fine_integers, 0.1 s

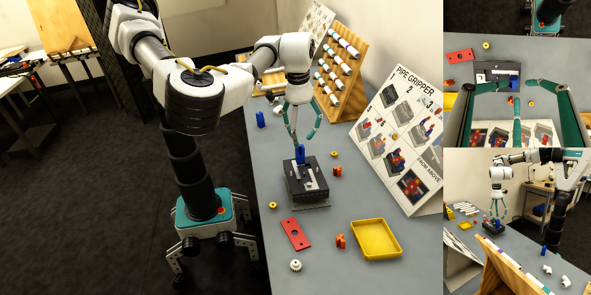R 435 -278 168, -1 3 -100, 51 86 2, 44, tips 0 -29 200, 25 14 200, -25 14 200. Base. Camera 251 -1018 740, -7 80 -59, 98 -6 -19
43546,-27755,16842,-8230,-30119,-396,4394,0,-2852,19957,2468,1390,19979,-2456,1399,19976,0,0,0

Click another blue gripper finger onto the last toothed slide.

42798,-24320,16719,-7636,-30287,-351,4387,0,-2860,19955,2387,1441,19938,-2448,1343,19947,-3,-10,0
